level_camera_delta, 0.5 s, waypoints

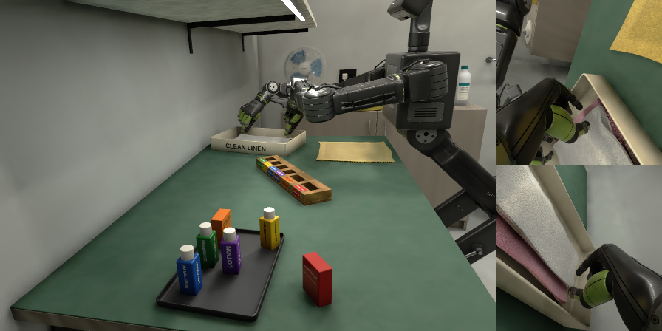R -31 326 1491, -46 88 8, -45 -15 -88, 12, tips 15 28 124, 15 66 125, 6 44 72, -10 40 65, -21 39 59. L 151 325 1391, -46 89 8, -44 -15 -89, 12, tips 15 -28 124, 15 -66 125, 6 -43 73, -10 -40 64, -21 -39 59. Base. Camera 382, -2 32 95, 100 5 0

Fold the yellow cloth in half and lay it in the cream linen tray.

R537429477499497484501t500499500i500501500m500500502r500500501l500500501 L537431485499496483502t500501500i500499500m500500501r500500501l500500501 B500500500
